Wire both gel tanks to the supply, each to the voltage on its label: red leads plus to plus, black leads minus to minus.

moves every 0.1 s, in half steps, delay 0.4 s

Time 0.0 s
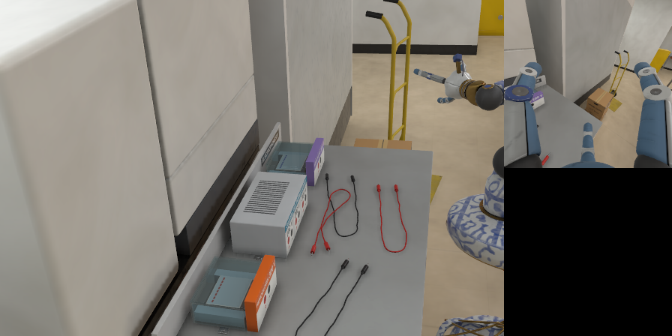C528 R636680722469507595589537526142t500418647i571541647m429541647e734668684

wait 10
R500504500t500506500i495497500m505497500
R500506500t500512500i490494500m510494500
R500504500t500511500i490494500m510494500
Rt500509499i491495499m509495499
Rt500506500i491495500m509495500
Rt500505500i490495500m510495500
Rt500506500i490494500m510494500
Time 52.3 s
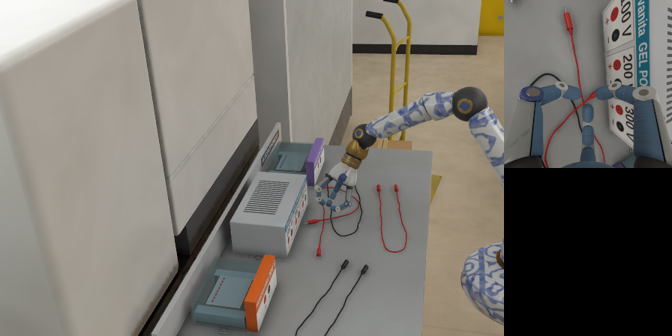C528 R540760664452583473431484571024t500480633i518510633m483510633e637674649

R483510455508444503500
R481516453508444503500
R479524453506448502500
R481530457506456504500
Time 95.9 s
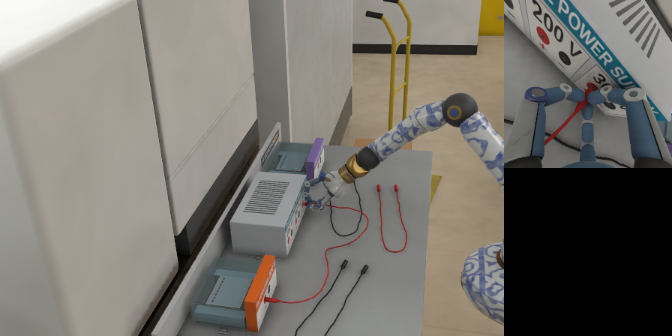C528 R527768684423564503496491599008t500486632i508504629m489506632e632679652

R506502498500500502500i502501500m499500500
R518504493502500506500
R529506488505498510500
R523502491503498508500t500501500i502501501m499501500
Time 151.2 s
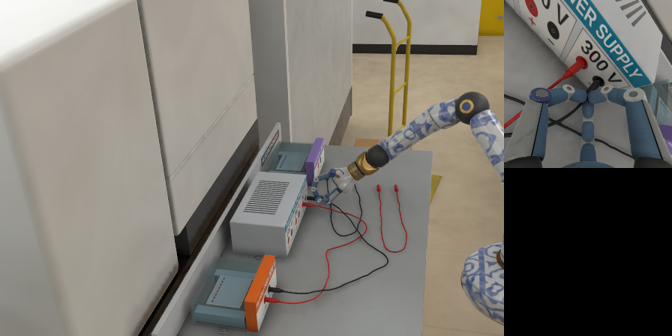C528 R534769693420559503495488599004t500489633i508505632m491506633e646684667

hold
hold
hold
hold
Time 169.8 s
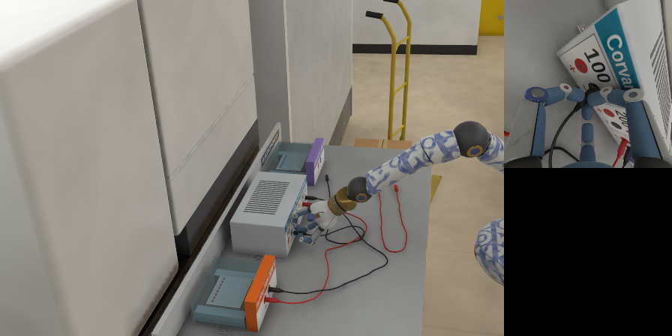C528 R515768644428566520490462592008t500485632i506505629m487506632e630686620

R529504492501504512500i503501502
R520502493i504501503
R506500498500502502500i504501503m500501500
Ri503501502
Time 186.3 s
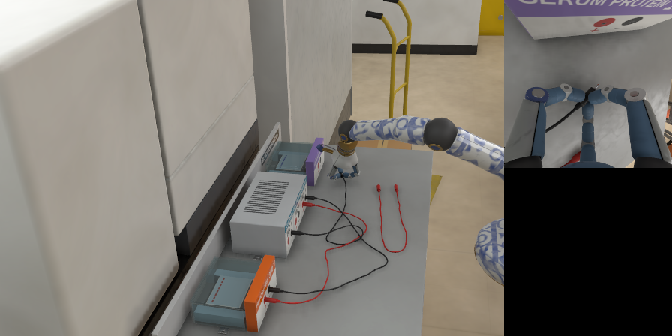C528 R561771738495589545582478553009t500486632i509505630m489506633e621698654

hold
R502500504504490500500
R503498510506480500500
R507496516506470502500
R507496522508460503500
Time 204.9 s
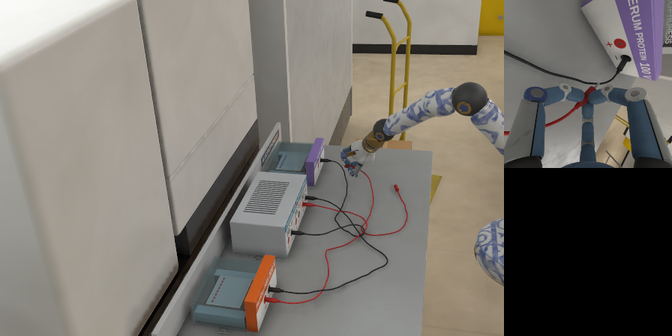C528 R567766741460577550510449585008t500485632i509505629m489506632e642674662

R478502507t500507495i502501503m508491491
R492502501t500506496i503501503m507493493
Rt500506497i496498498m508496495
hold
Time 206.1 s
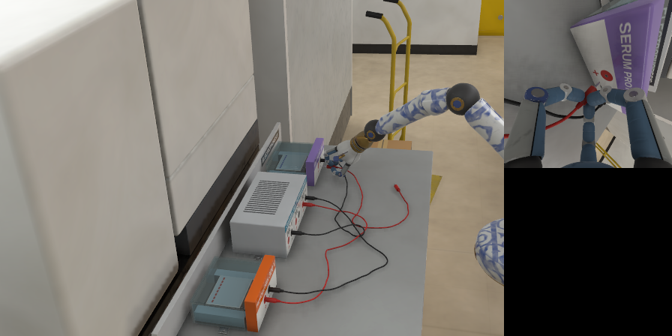C528 R553769749446573542489444582006t500486632i506504628m490508633e643682680

Ri500500501
hold
hold
hold
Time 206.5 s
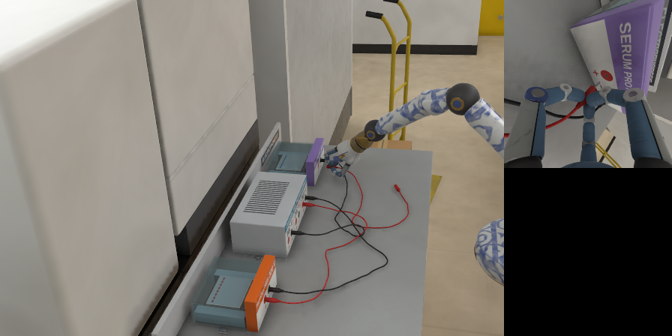C528 R553769749446573542489444582006t500486632i506503627m490508633e643682680

hold
Ri500500502
R498500500500502500500
R492498499500508500500
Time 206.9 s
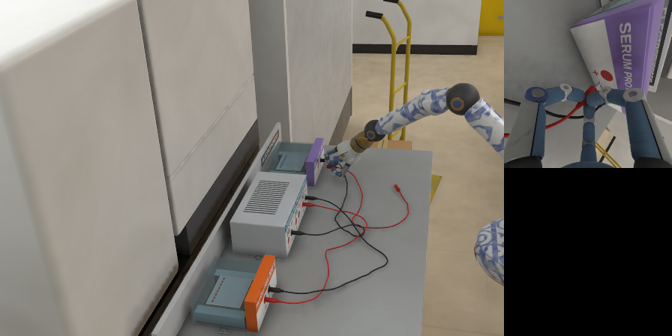C528 R553769749446573542489444582006t500486632i506503627m490508633e643682680

R484496499500512502500
R484496499
R488498501t500505497m507494495
R494500504
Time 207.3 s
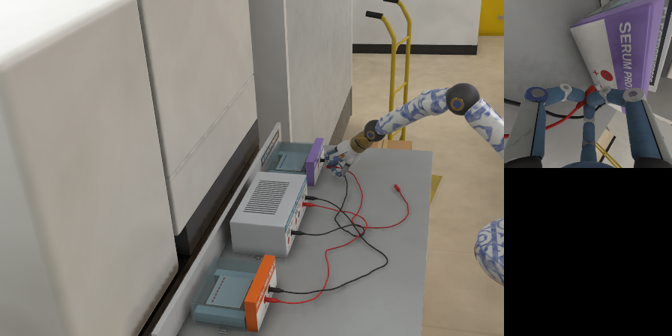C528 R553769749446573542489444582006t500486632i506503628m490508633e643682680

R496502504i501501501m506494495
R498502506
R498502506t500505498i501501502
R498502504t500504498i501501502m505495496
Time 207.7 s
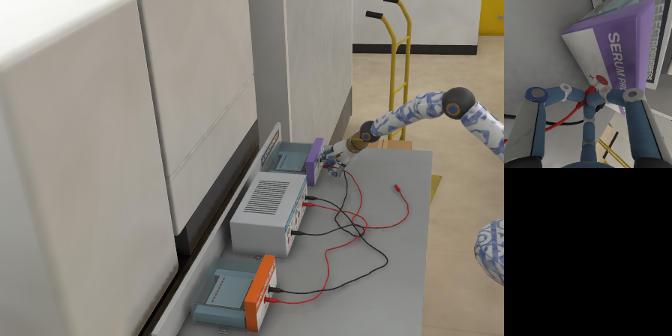C528 R550768749448572545494444583006t500486632i506503628m490508633e639684676

R498502504500500502500
R498500504502500504500
R498500502i502501502m504495496
hold
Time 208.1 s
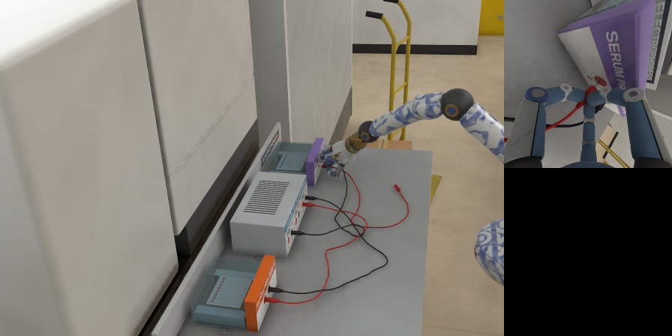C528 R549769750448572545494444583006t500486633i506504628m491508634e638685677

Rt500503498
Rm504496497
hold
Rt500505497i499499500m506495495
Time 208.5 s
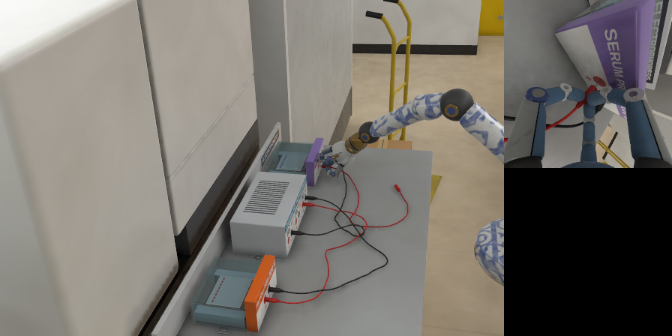C528 R549769751446571546495443582007t500486633i507504628m491508634e638686678

R498498498t500508495i495497497m510492492
R496496498500498502500t500511493i492495494m513490488
hold
R498498500500498502500i496498498
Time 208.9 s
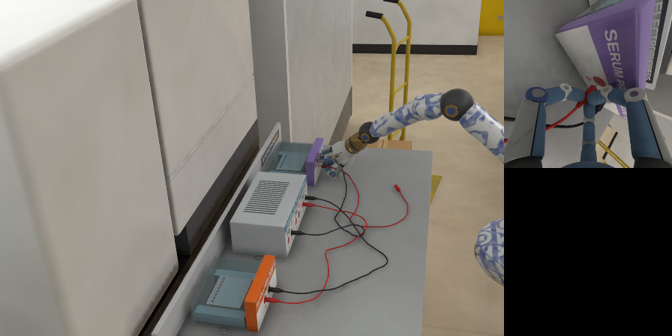C528 R549769751446571546495443582007t500486633i508504629m491508634e638686678

R496496500502498504500i499500502m513489488
R496496500501498508500t500510492i500500503
R496496500501496508500t500511492m514488487
R494496502501496510500i501500504
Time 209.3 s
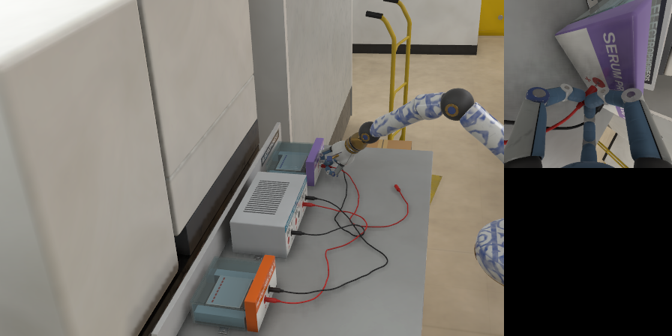C528 R548769750445571545495443582003t500487633i503501624m491508633e639685678

R492496501503496510500t500510492i502501504m513489487
R494498500503496510500t500509493i503502505m512489488
Ri503502505m511489488
R496498500t500508494i503502505m510489489
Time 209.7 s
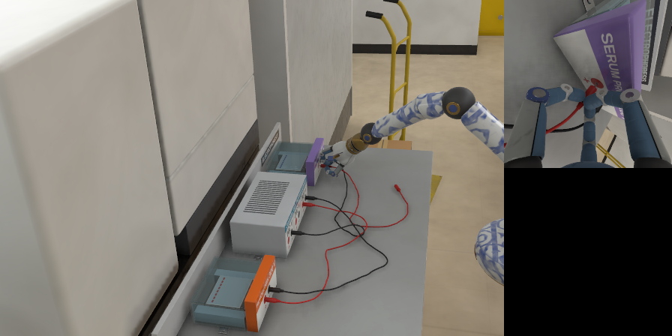C528 R548768750442568545496442582002t500487633i502501624m491508634e640685680

hold
Ri501501503
Rt500506495i500500501m508492492
R498500500t500502499i499500500m502498498
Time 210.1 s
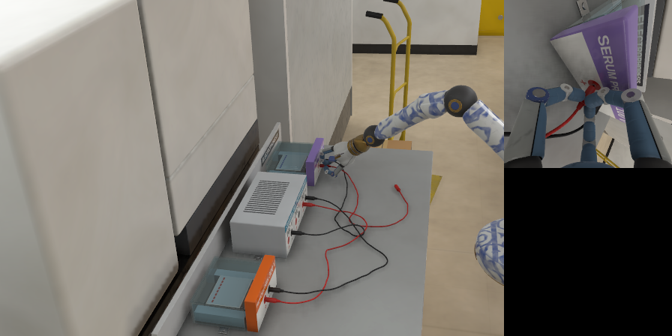C528 R547768750437563545497441580004t500486633i504502627m491508634e642685682

R500500500t500499500i500500499m500501500
Ri501500499m499501500
R502502500t500498500i502501499m498501500
R504502500t500497500i503502500m497501500
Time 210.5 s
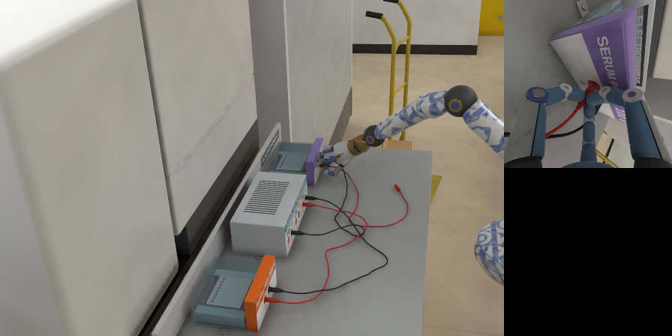C528 R547768750437563545497441580006t500486633i506503628m491508634e643685682

R510502499500496500500t500496500i503502501m496502500
R520504495506484502500t500498500i504502502m496502500
R525504492510478507500t500500499i505503503m497500499
R516498493506484504500i505503504m498499499
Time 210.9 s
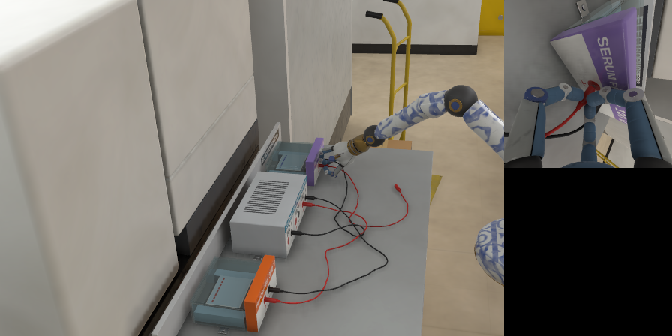C528 R547768750436563545497441580009t500484633i506503627m489509634e643685682

Rm498498499
R500500500t500501500i503502502m499498499
hold
hold
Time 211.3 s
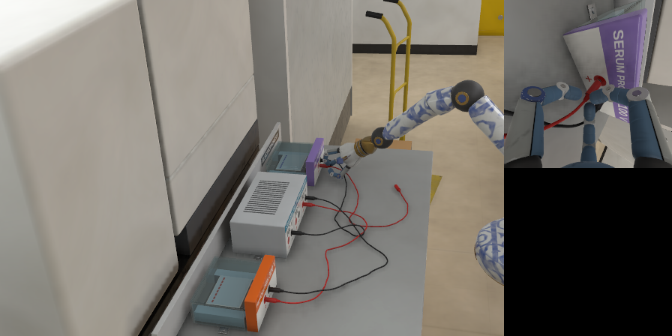C528 R551769749430559540491437577016t500482633i511506630m486510633e649684688

R498500500500500502500t500503500i498499500m503499500
R498500502t500505500i496498500m504498500
R498500502t500505500m504498500
R498498502t500505500i496498500m504498500
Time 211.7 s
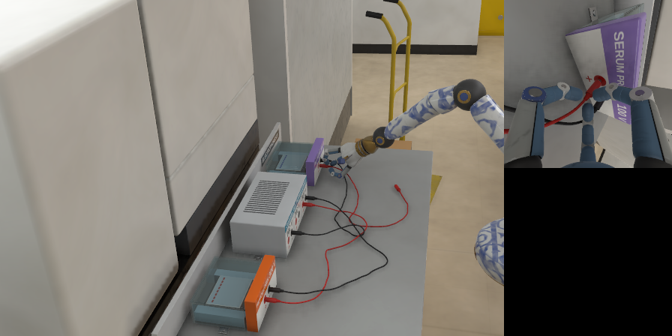C528 R551768749430560539489437577018t500483633i514508632m485508632e651684690

R498500500t500504500i496498500m504498500
R498500500t500504500i496498500m504498500
R498500502t500499500i496497500m500499500
Rt500501499i499499500m501499499
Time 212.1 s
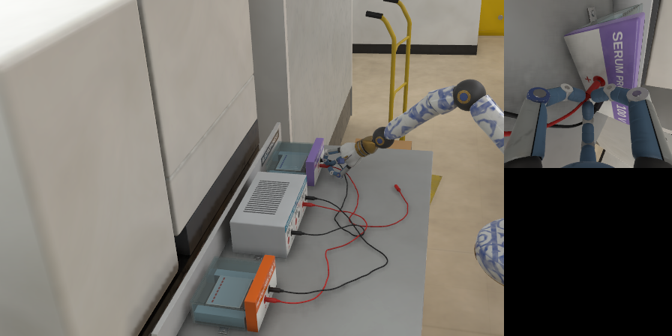C528 R550768749429559539490437577010t500488633i511507632m488507632e652684691

R496500502t500510493i489494491m512493490
Rt500517488i482490483m520489482
Rt500519485i479488479m523487477
Rt500520483i481489480m525485474
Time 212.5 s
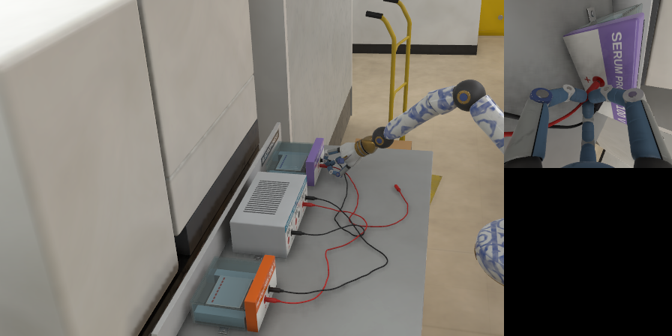C528 R550768749429559539490437577005t500489633i508504633m490506633e651684691

Rt500522481i480487478m527484471
hold
hold
R492498501i480487478m527483470
R486496503
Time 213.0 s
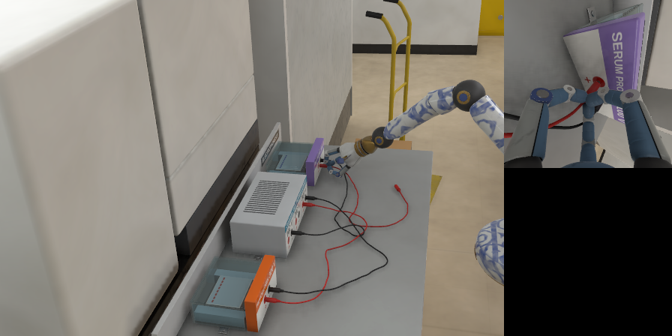C528 R550768749429559539490437577001t500490633i503503629m491506633e651684691

R484496503
R480496505500500502500
R480498505
R478498507
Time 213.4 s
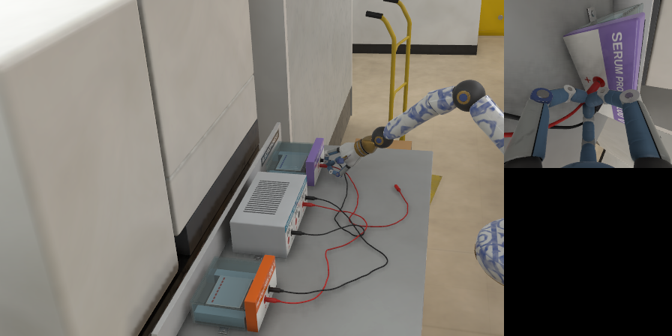C528 R550768749430559539489437577001t500490633i503503629m491506633e651684691

R476498506
R471498508
hold
hold
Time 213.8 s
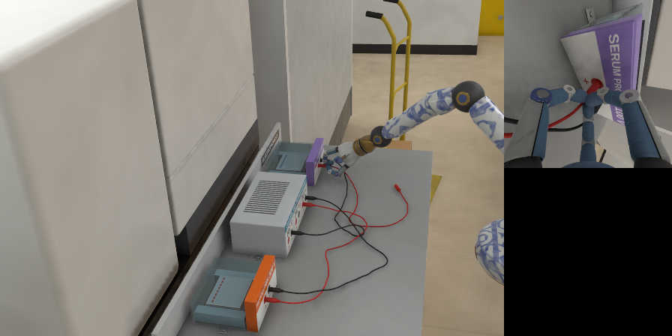C528 R549768749430560539489438577001t500490633i503502629m490506633e650685691

hold
R486498503t500521483i483490482m525486474
R496498498t500510492i494496494m514492487
R504492496500500500500t500496498i509505502m499501497
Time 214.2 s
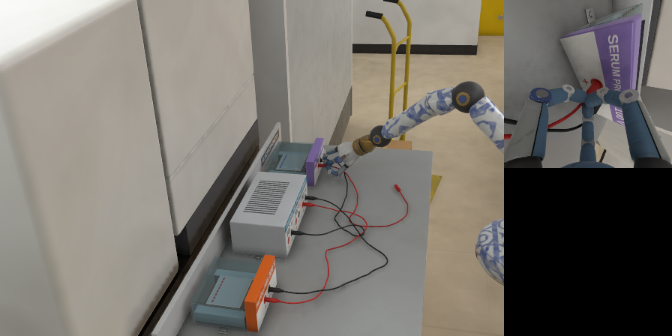C528 R549768749430560539489438577001t500489633i503502628m490505633e650686690

R514484493498502496500t500490500i514508504m493505500
R535468488493504488500t500489501i513508504m491505500
R551458485485508479500t500492501i509505503
R562462478478516473500t500498500m497502500
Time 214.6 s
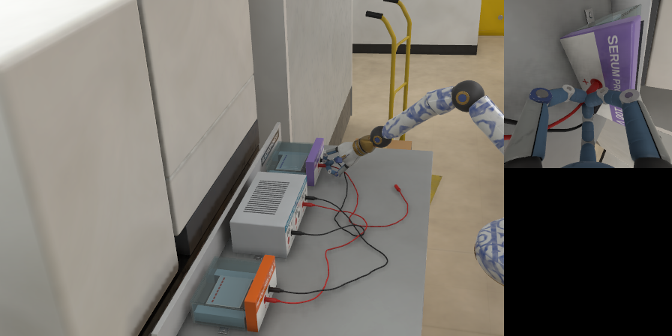C528 R549768749430560539490437577001t500490633i503502629m490506633e650685690

R568470468474526472500m499500500e511458447
R571484456475540480500t500501500e502458430
R573500451483550491500
R571502448486556495500
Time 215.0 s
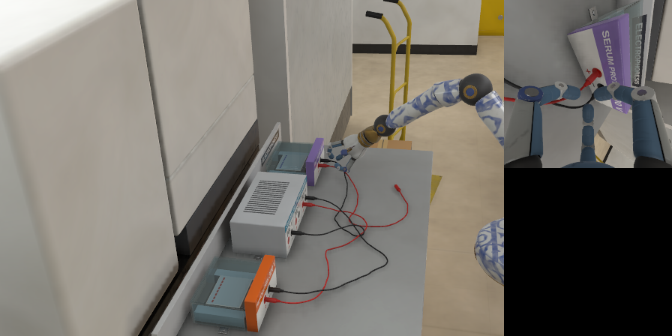C528 R557761746439570537487445583024t500479633i516510632m483510632e654678686

R571500450486558497500
R569500450488558499500
R569502450488558501500
R573506449488558501500
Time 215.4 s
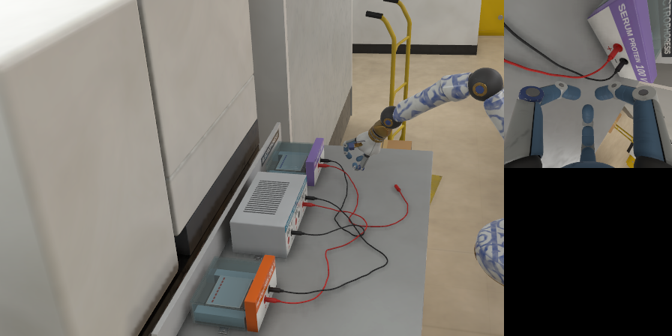C528 R574759736459582540510460591024t500480633i517510632m482510632e655668670

R578514447488556503500
R574528447492548503500
R567538452494538502500
R550538463496526502500
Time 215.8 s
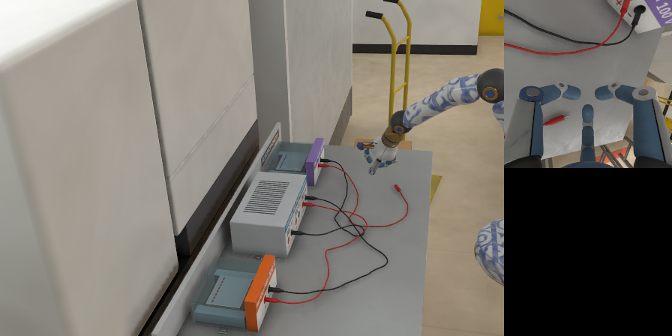C528 R587759727474585546544468584024t500480633i517510632m482510632e656663653

R534530474496516500500
R517516487
R506506496
hold
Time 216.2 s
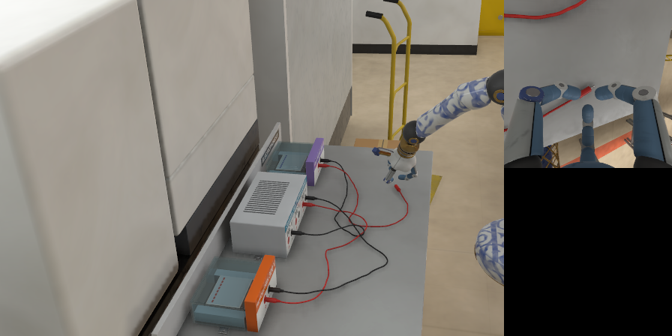C528 R605766715488588547573476564024t500480633i517510632m482510632e659660643

hold
R497508510500504500500
R497516520498508500500
R496522524498508500500
R497524522498508500500
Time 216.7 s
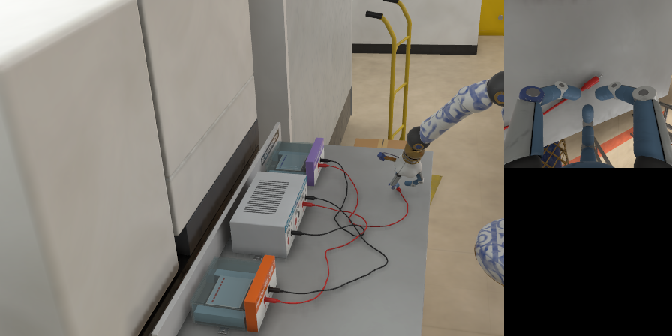C528 R608769712491588546576476560024t500480633i517510632m482510632e658660641

R497524514
R497522508
R500518504
R500514502
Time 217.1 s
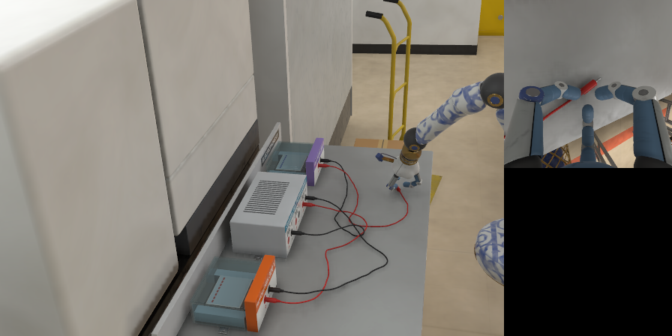C528 R607772715493589546579477557024t500480633i517510632m482510632e654663642

hold
Rm500500501
hold
hold
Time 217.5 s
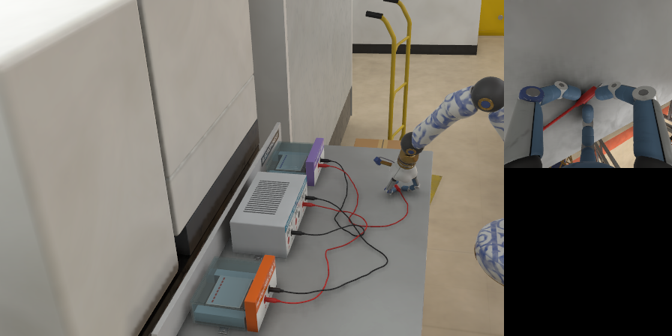C528 R607777718494589545580477556024t500480633i517510632m482510632e649665644

R500504502t500504501i496498500m503498501
R500506504
Rt500504501i496498500m503497501
Rt500504500i496498500m504497500
R500508500m500499500
Rm499500500
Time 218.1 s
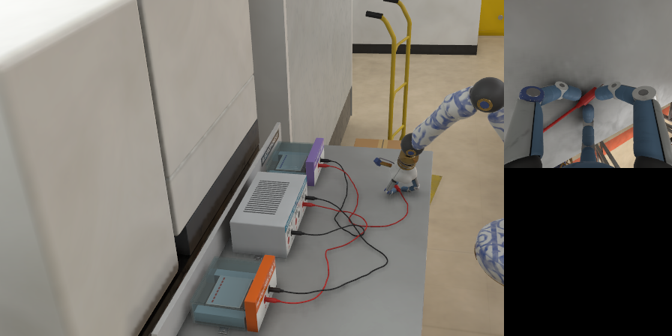C528 R607778718494589545580477556022t500481632i517510633m484510632e649666644

R500508500500502500500t500499500
hold
R502508502i496498501
Rt500501499i498499499m501498499
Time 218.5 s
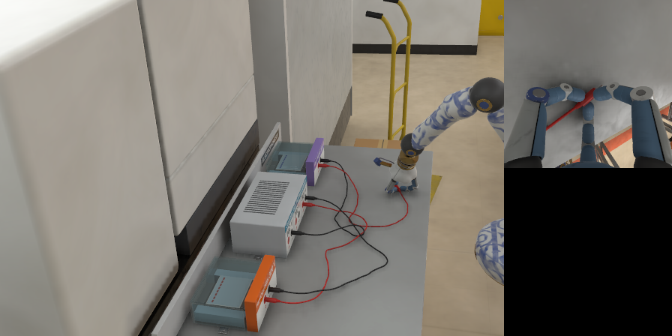C528 R607778718494589546580477556015t500486633i515509632m487508633e649666645

Rt500505497i495497497m506496496
R500510500t500508496i491495495m509494494
Rt500507496i489495495m510494494
Ri492496497
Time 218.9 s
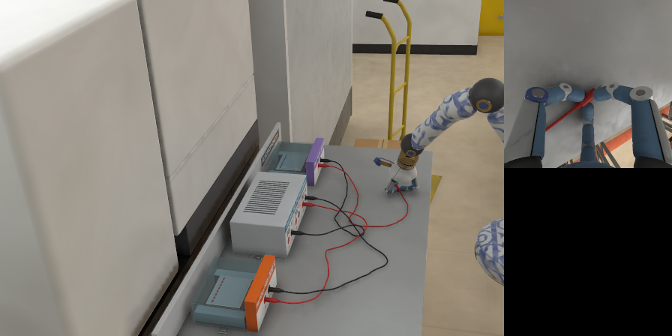C528 R607778718494589546580477555015t500485633i515508632m486508632e648666644

Rt500507496i496497500m509492493
Ri499499503
Ri501500504
R502500502
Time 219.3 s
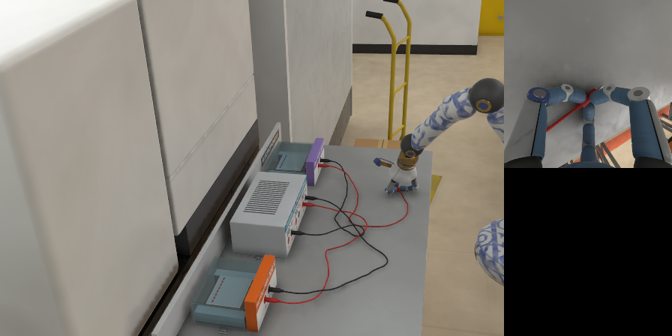C528 R607778718494589546580477555009t500488631i509505627m488508631e648666644

R502488502
R500472500t500507494i502501504m509490491
R500458500t500505496i504503505m506491494
R500454500
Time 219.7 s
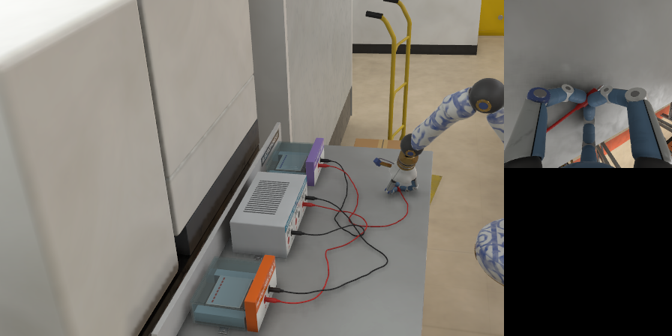C528 R607778718494589546580477555007t500488632i507504626m489509632e648666645

R500460500i504503505
R500472500m506492493
R500486500t500506495i501500501
hold
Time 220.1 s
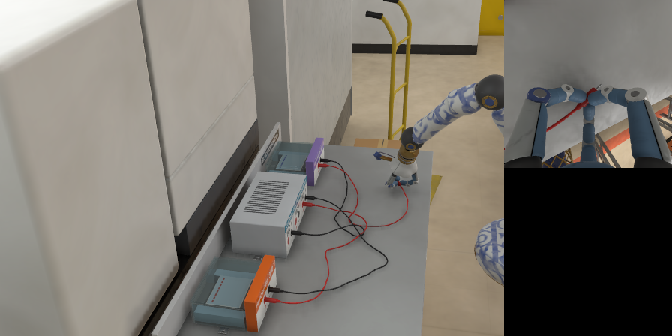C528 R607771718494589546580477555008t500488632i509505629m488508632e652664644

hold
R485496483502492498500
R466492462504484496500
R452490443504478496500
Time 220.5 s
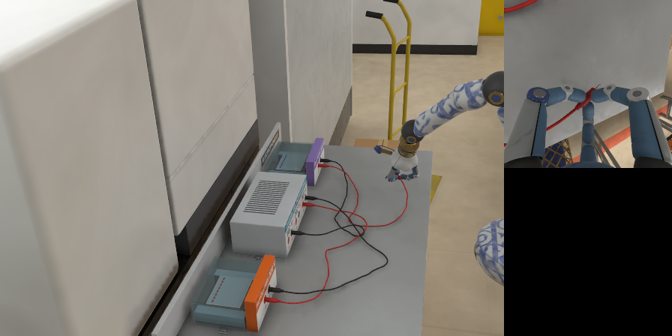C528 R607766718494589546580477555011t500487632i511507631m488508632e656662643

R440488428506474494500
R431484417508470495500
R424482411508466495500
R422484409508464495500
